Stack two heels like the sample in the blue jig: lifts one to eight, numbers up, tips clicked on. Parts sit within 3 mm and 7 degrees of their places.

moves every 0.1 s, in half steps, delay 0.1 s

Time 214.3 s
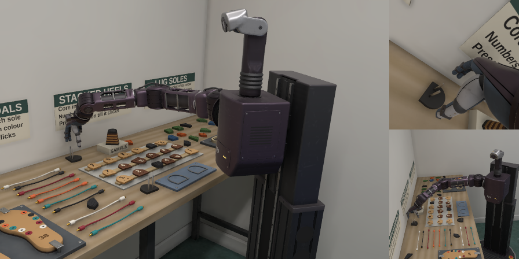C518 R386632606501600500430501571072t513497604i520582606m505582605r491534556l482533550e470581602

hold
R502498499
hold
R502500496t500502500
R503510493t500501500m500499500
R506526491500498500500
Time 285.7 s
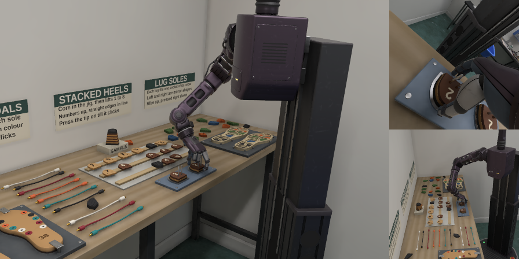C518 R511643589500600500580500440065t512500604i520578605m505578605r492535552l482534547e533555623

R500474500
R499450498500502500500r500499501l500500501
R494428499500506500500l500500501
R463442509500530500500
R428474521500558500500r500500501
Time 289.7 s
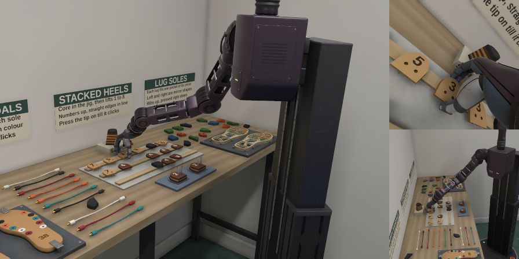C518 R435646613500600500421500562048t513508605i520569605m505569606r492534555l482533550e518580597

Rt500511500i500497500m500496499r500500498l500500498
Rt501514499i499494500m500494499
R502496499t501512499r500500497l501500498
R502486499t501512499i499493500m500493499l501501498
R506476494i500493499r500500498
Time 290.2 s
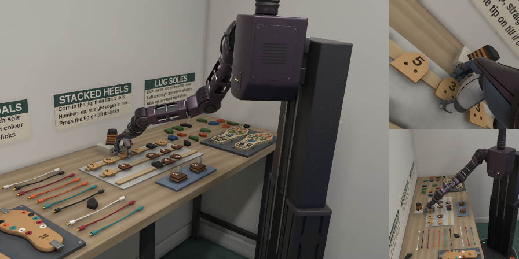C518 R435644614500600500421500562046t513510605i520569606m505569605r492534553l483533548e518580598

R524468478r500500498l500500498
R546466460r500500498l500500498
R564472444500498500500
R573478436r499500498l500500498e567502510
R579482433
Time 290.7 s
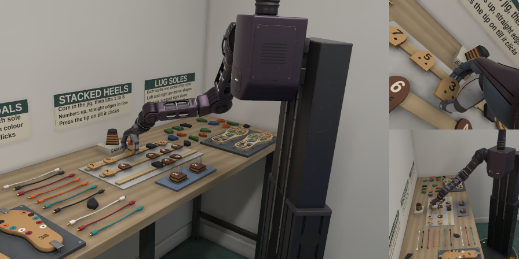C518 R445638605499600500421499561046t513509605i521568605m505569605r492534550l482533545e529580601

R580484432r500500498l500501498
R579486430499498498500
R579484430
R579484430r500501499
R579484433e559502485
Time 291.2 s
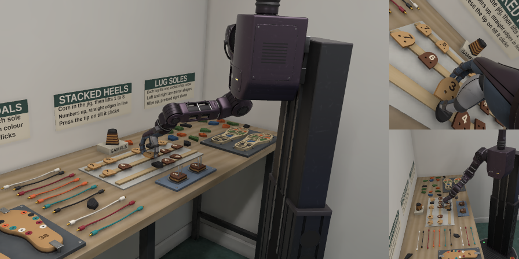C518 R467633587500600500420500560046t513509605i521568605m505569605r492534548l482534543e547582599

R579484430500498500500e560502480
R578486431e571510452
R572494437e579516426
R564500444501498497500r499501499l500501500e577510420
R547502457e557502437
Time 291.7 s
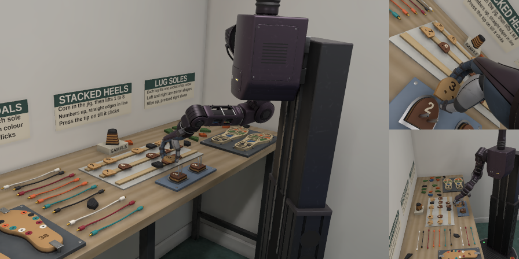C518 R489630568500600500419500559046t513509605i521568605m505569605r492535547l482535543e569584584

R528502473e536498459
R512504488e517500482
hold
hold
hold
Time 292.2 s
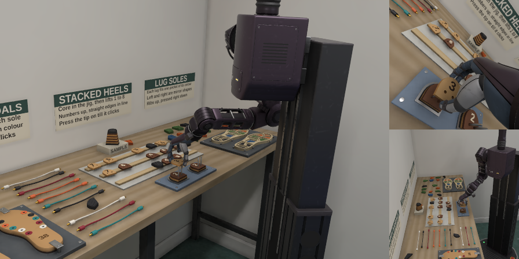C518 R493630565500600500419500559046t513509605i521568605m505569605r491536547l482535543e574584579

hold
hold
R496500498
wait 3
R501502497
R501506497e508500486
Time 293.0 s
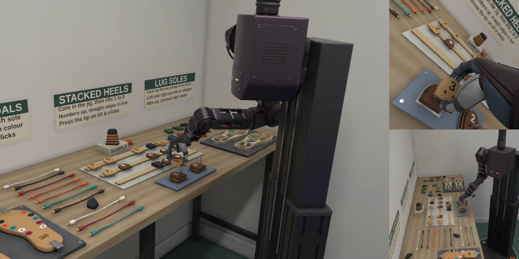C518 R492630565500600500419500559046t513509605i521568605m505569605r491536547l482535543e574584579

R500510496
R500510496
R499510498500502500500
R497510499
R497512499
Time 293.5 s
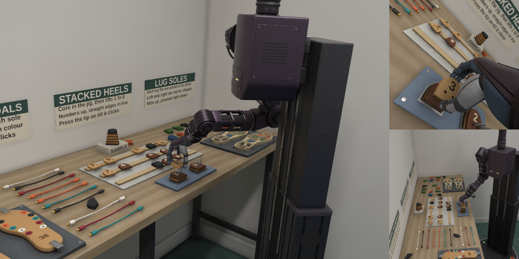C518 R493632565500600500420500559046t513509605i521568605m505569605r491536547l482535543e575584576

R499512498
R501510497
R499510498
R499512498
R499512498
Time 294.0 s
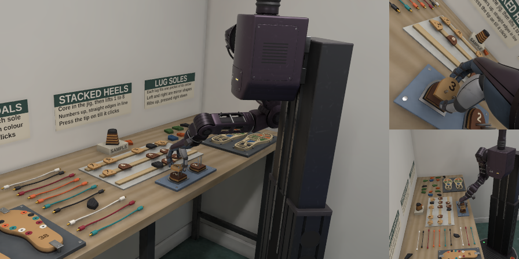C518 R492635565500600500420500560046t513509605i521568605m505569605r491536547l482535543e575585575

R499510498
R499510498
R499510498
R499510498
R499512498
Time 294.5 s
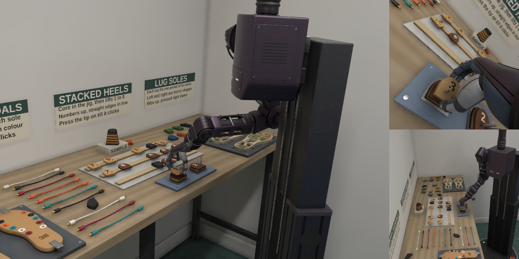C518 R492638565500600500420500560046t513509605i521568605m505569605r491536547l482535543e574585575

R499512498
R498510497
R499510498
R501508497
hold
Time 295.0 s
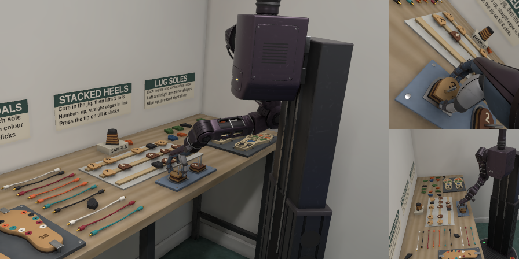C518 R492641565500600500420500560046t513509605i521568605m505569605r491536547l482535543e574585574

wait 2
Rt501506500i499497500m500497500
Rt499500500i500499500m500499500
Rt500498500i500502500m500502500
Rt500496500i500504500m500504500
Rt500491500i500510500m500510500r500500501l500500501
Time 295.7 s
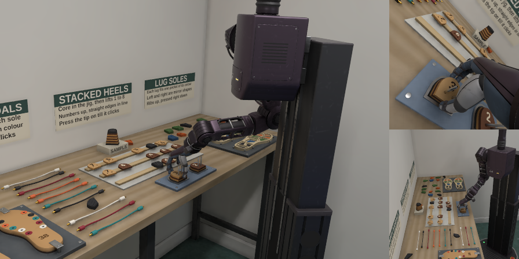C518 R493642565500600500420500560049t513508605i521569605m505569606r491536547l482535543e574585574

Rt500493500r501497503l500500503
Rm500505500r500498505l500499503
Ri499501500r500499503l501498505
Rr500500502l500499503
Rr500501503
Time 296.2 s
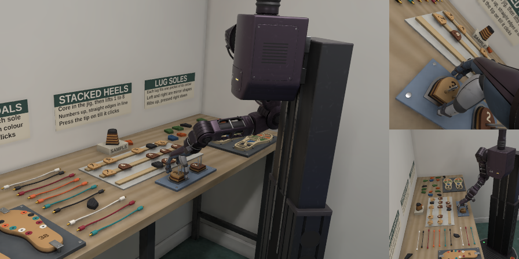C518 R493642565500600500420500560065t513500605i520579605m505579606r491533551l482534546e574585574

R497494499r500501503l500500501
R499482498
R497462499r500500502
R497438502l500500501
R482442520500498500500e495500508
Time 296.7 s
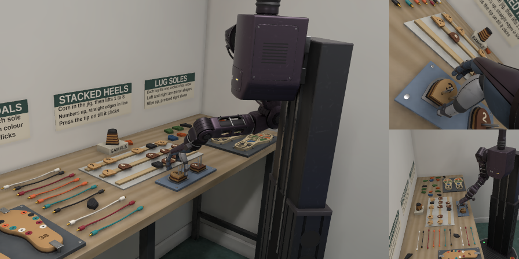C518 R492638565500600500420500560065t513500605i520578605m505578606r492534554l482534549e575585575

R460470553500496500500e475504525
R441494576500494500500e456504551
R436508584500494500500l501499500e447498563
R436514584l501499501e446494561
R440516582501496502500
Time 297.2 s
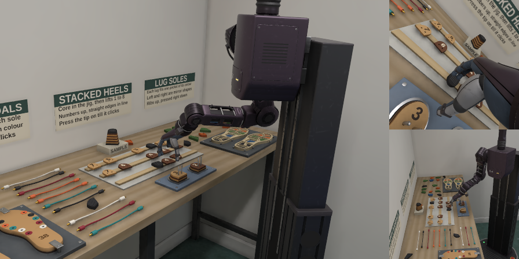C518 R482631580500600499418501557065t513500605i520578605m505578606r492534555l482533550e567585584

R439518580501494502500
R439518580502494499500
R438516583502496499500
R440516582501496502500
R439518580501494502500
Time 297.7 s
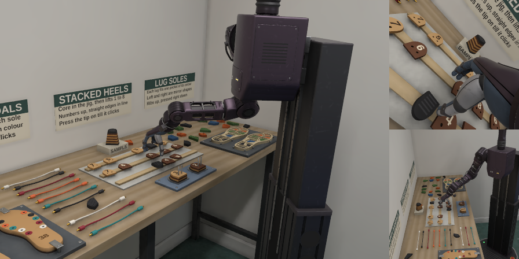C518 R465636602501600500415501553065t513500605i520578605m505578606r492534555l482533550e552582597

R439518580500494500500
R444516577500496500500
R448514572501496502500
R457510557501496502500
R474506537
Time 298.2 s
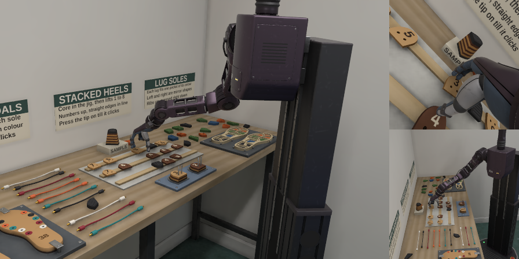C518 R450641623500600499413500549065t513500605i520578605m505578606r492534555l482533550e535577605

R485504518
hold
hold
hold
hold
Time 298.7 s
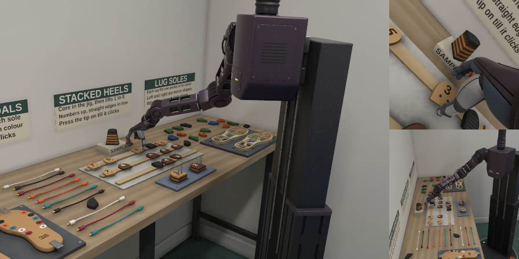C518 R446642629500600500412500548065t513500605i520578605m505578606r492534555l482533550e529576606

R502498499
hold
hold
R501498497
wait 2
R503514498500498500500t500503500i500496500m500495500
R505526497
R504518495t500503500i500496500
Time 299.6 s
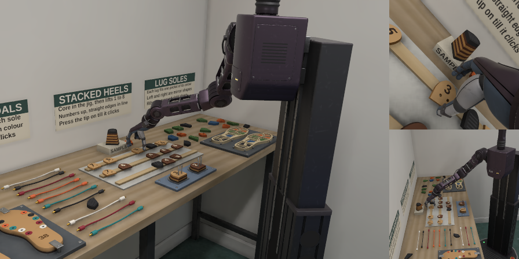C518 R446643629500600500412500548064t513500605i520577605m505578606r492534555l482533550e529576606

Rt500503500i500496500m500495500
R502500499t500503500i500496500m500495500
Rt500503500i500496500m500495500
Rt500503500i500496500m500495500
Rt500503500i500495500m500494500
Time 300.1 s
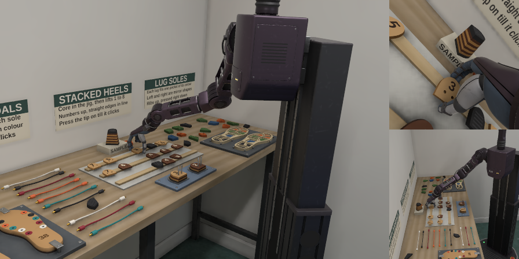C518 R447645629500600500412500547052t513505605i520571605m505570606r492534555l482533550e529577605

Rt500503500i500495500m500494500
Rt499499500i500495500m500500499
Rt500502500i500499500m500498499
R501496497t500508500i500499500m500497499r500500499l500500499
R501488497t501514499i500497499m500494498r500500497l500500498
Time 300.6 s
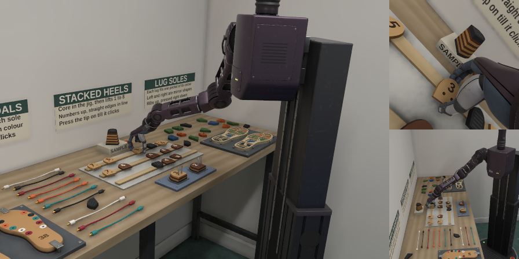C518 R447645629500600500412500547049t513504605i520566606m505566605r492534555l482533550e529576605

R504476495i500496499m500494499l501500498
R525468483t501513499i499494499m500492498l501500498
R550466467500502500500t500512499i499493499r500500498l501500498
R572472453500504500500r500500498
R584478446500506500500r500500498l500500498e588498498
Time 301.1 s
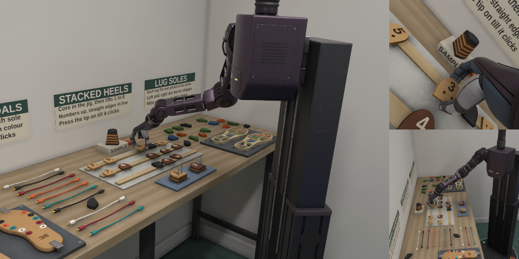C518 R452639626500600500412500548046t513507605i520567605m505566605r492534552l483533548e537576607

R588482444500506500500
R588484444500506500500m500493499r500500498l500500498
R588486444499506498500
R588484444499506498500
R588484444500506500500r500501498l500501499
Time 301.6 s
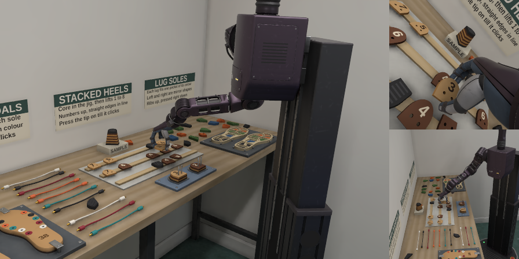C518 R475634611500600500415500552046t513507605i520566605m505565605r492534550l482533545e561575603

R587484442500506500500
R585486443499506498500
R584488446499504498500
R581492448500504500500e575472450
R570498453502504499500i499495500r500501499l500501499e563474450
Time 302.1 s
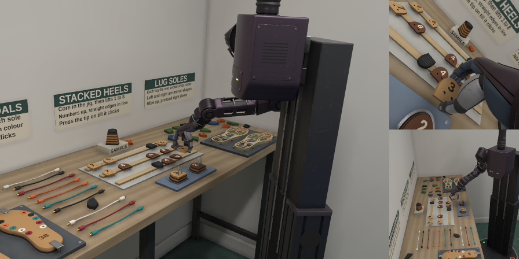C518 R498630597500600500418500557046t513507605i520566605m505565605r492535548l482534544e584572590

R549504465501504497500
R530504477499502498500
R513502490
hold
hold
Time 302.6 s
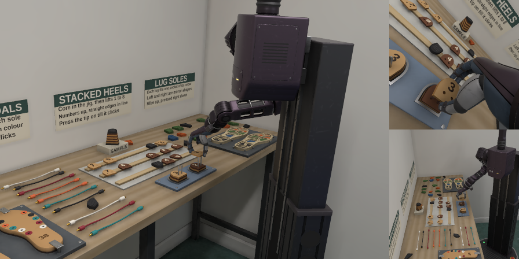C518 R510630589500600500419500559046t513507605i519566605m505565605r492536547l482535543e594567581

hold
R498500497
R496502498
R496502498
hold
hold
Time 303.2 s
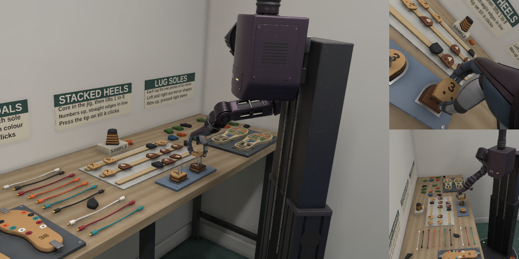C518 R510630589500600500419500559046t513507605i519566605m505565605r492536547l482535543e594568581

hold
R498504497
R499508498500498500500
R497508499
R497510499
R498510497
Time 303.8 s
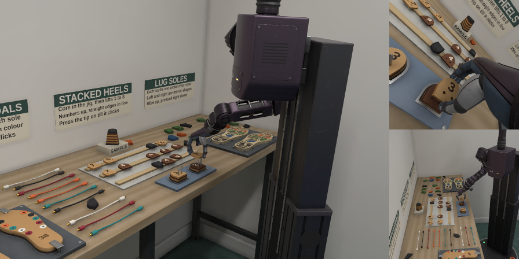C518 R510632590500600500419500558046t513507605i519566605m505565605r492536547l482535543e594568581

R500510496
R499512498
R499512498
R499510498
R499510498
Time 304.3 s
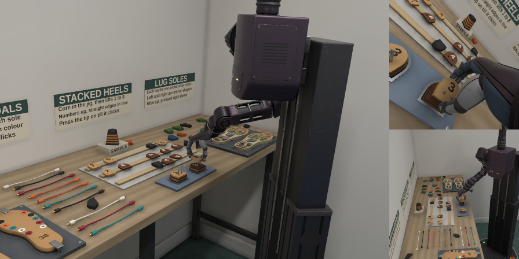C518 R510635589500600500419500558046t513507604i519566605m505565605r492536547l482535543e593569580

R499512498
R498512497
R496510498
R497510499
R499510498
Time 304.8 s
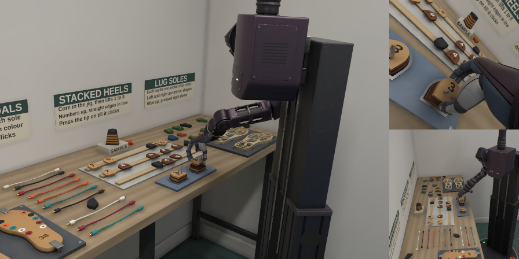C518 R510638589500600500419500558046t513507604i519566605m505565605r492536547l482535543e592570579

R499510498
R499510498
R499510498
R498510497
R498510497
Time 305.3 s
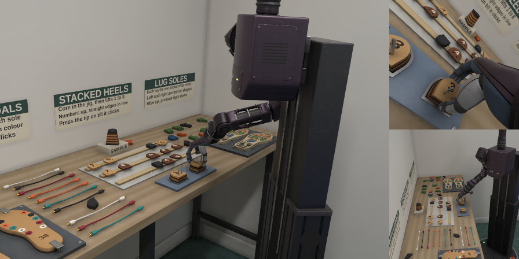C518 R510641589500600500419500558046t513507604i519566605m505565605r492536547l482535543e592571578

hold
hold
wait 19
Ri500494499m500492497r499501500
hold
hold
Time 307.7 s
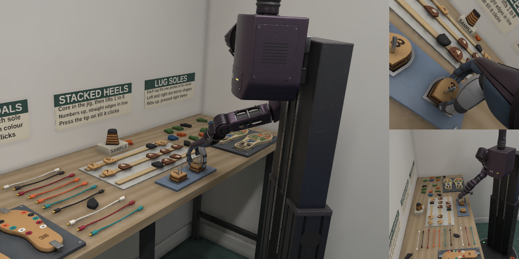C518 R510642589500600500419500558046t513507604i520566605m505565605r492536547l482535543e592572577

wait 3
Rt501512500i499496500m500494499
Rt500505500i500498500m500497500
Rt500499500i500501500m500501500
Rt500497500i500502500m500502500
Rt500496500i500504500m500504500
Rt500492500i500512500m500512500r500500501l500499502
Rt500496500i500510500m500510500r500498505l500498504
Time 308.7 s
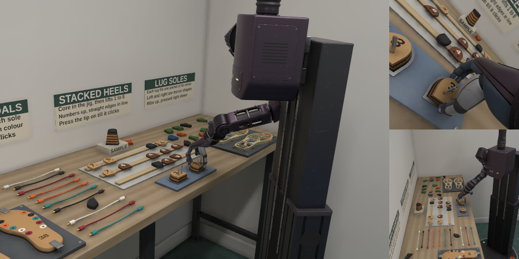C518 R510642589500600500419500558053t513503605i520569605m505568605r491536547l482535543e592572577

Rt500499500i500506500r500499503l500499503
Rt500502500m500502500r500498505
Rr500499504l501500501
Rl501500501
R499490498
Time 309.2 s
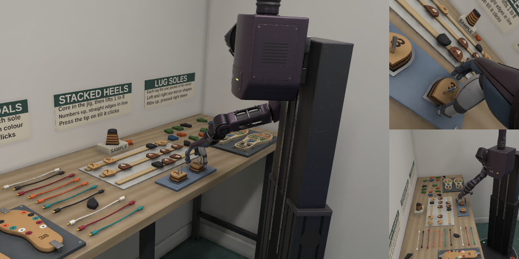C518 R510642589500600500419500558064t513500605i520577605m505577605r491534554l482533547e591572577

R499478498r500500501l500500501
R496458500l500500501
R491436501l500500501e506480529
R464446515500506500500l500500501e481502535
R430480531500514500500l500500501e442538531
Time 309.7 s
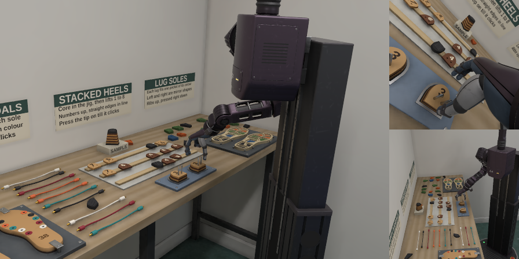C518 R507631591500600500420500559064t513500605i520577605m505577605r491534555l482533548e591570582

R409512539500516500500
R408534538502516499500l501500501
R418542534502516499500
R427542531500514500500
R446534524500510500500l500500501
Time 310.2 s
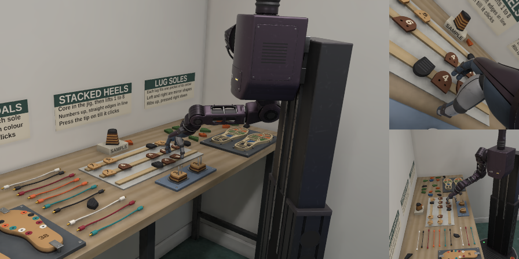C518 R487638600500600500428500570064t513500605i520577605m505577605r491534555l482533549e573582585

R466522514501506502500
R483510506
R494502501
hold
hold
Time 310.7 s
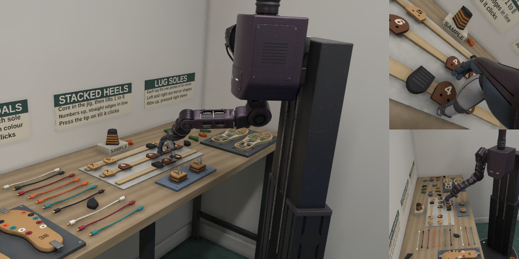C518 R480642603500600500431500572064t513500605i520577605m505577605r491534555l482533550e564586584

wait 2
R501514497t500505500i500496500m500495500
R503526498
R502520499i500496500m500495500
R501508497t499504500i500495500m500495500
Rt499505500m500495500
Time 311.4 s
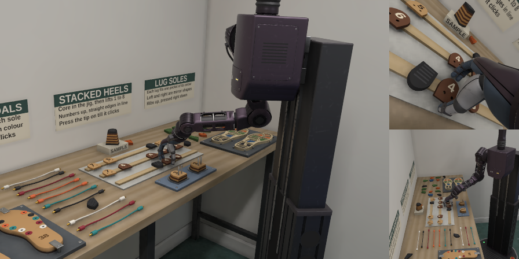C518 R480645604500600500431500572056t513505605i520574605m505573605r491534555l482533550e563587583

Ri500495500m500495500
Rt500504500i500495500m500495500
Rt500499500i500495500m501500500
Rt501500500i499500500
Rt500506500i500499500m500498500l501500499
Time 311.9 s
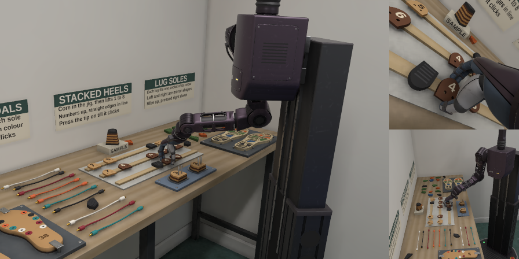C518 R481645603500600500431500572047t512507605i520567606m505568605r491534555l482533550e563587583

Rt501512499i500497499m499495499r500500498l501500498
R499498498t501514499i500494499m499494499
R499488498m500494499r500500497l501500498
R500476493t500513499i499493500m500492499l500500498
R507464472500496500500r500500498e516492507
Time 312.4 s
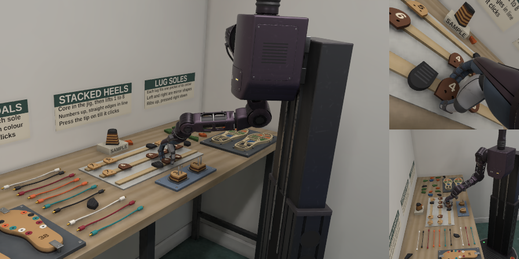C518 R481645603500600500431500572045t513510605i520567605m505568605r491534553l482533548e564587583

R515456448500492500500r500500498l500500498
R522456425502490499500r500500498
R524460410500488500500
R528464403499488498500r500501498l500501498
R528470403499488498500e529498463
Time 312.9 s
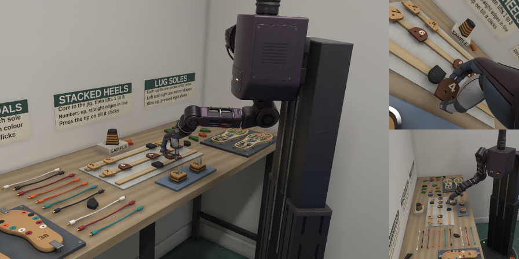C518 R485634589499600500426499567045t512509605i520567606m505567605r492533550l482533546e570586579

R526484412500488500500e525498464
R524496420500490500500r500501498l500501499e524498462
R517502440500492500500e516500469
R509502461
R503502482
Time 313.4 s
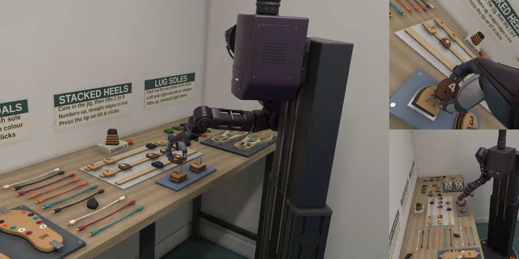C518 R492630567500600500420500560045t512509605i520567606m505567606r492535548l482535543e577585569

R500502493499498498500
hold
hold
hold
R501504497
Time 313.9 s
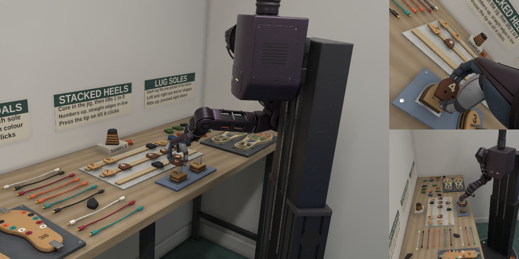C518 R492630565500600500419500559045t512509605i520567606m505567606r492535547l482535543e577585568

R501508497
R501510497
R501510497
R499510498
R499510498
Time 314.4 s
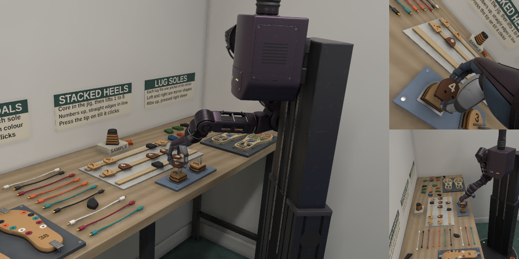C518 R493632565500600500419500559045t512509605i520567606m505567606r492535547l482535543e578585568

R499512498
R499512498
R499510498e498500508
R499510498e496498517
R499512498t499513498m501493498r500501499l500500499e494498518
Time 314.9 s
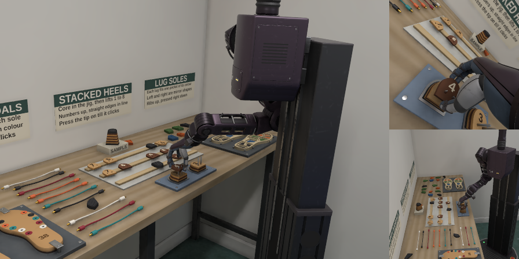C518 R493636565500600500419500559045t512509605i520567606m505567606r492535547l482535543e577585569

R498512497e494498518
R498510497e493500519
R499510498e493500519
R499510498e494500518
R499510498e493498516
